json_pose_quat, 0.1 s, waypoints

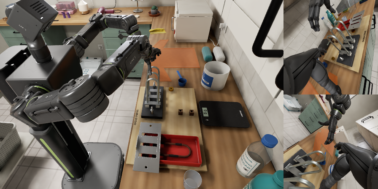R 500 89 1158, 30 8 -95, 10 99 12, 81, tips 12 -30 91, 18 108 92, 4 109 92, -11 101 94, -26 93 81. L 441 259 1094, 0 0 -100, -78 62 0, 81, tips 13 31 89, 18 -110 90, 3 -111 90, -11 -111 88, -25 -103 72. Base. Camera 511 -586 1601, -8 73 -68, 100 6 -6
{"right": {"position": [0.500, 0.089, 1.158], "rotation": [0.151, 0.058, 0.986, 0.050], "gripper": 0.081, "thumb": [0.012, -0.030, 0.091], "index": [0.018, 0.108, 0.092], "middle": [0.004, 0.109, 0.092], "ring": [-0.011, 0.101, 0.094], "little": [-0.026, 0.093, 0.081]}, "left": {"position": [0.441, 0.259, 1.094], "rotation": [0.000, -0.435, 0.901, -0.001], "gripper": 0.081, "thumb": [0.013, 0.031, 0.089], "index": [0.018, -0.110, 0.090], "middle": [0.003, -0.111, 0.090], "ring": [-0.011, -0.111, 0.088], "little": [-0.025, -0.103, 0.072]}, "base": [0.000, 0.000, 0.000]}

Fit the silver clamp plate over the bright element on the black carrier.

{"right": {"thumb": [0.012, -0.031, 0.089], "index": [0.018, 0.110, 0.089], "middle": [0.003, 0.111, 0.091], "ring": [-0.010, 0.107, 0.090], "little": [-0.026, 0.103, 0.073]}, "left": {"rotation": [0.001, -0.435, 0.900, 0.001], "thumb": [0.012, 0.031, 0.088], "middle": [0.003, -0.111, 0.091], "little": [-0.026, -0.105, 0.069]}}
